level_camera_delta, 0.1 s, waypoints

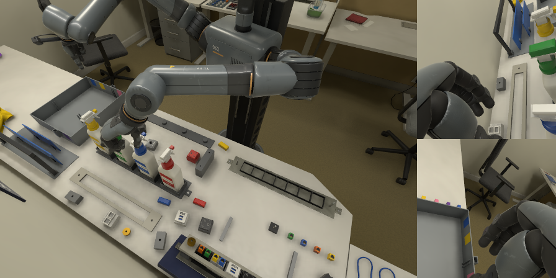R -532 477 762, -1 100 0, -49 -1 87, 36, tips 17 21 124, 26 73 125, 6 73 125, -13 40 66. L -242 490 354, 0 100 -2, 100 0 9, 36, tips 16 -20 124, 26 -73 125, 6 -73 124, -13 -41 66. Base. Camera 794, 0 79 61, 100 0 0

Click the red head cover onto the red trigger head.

R500500500500500500499t499499500i500499500r500500500 L563516462501475500501t500501499i500500500m500500500r500500499 B500500500
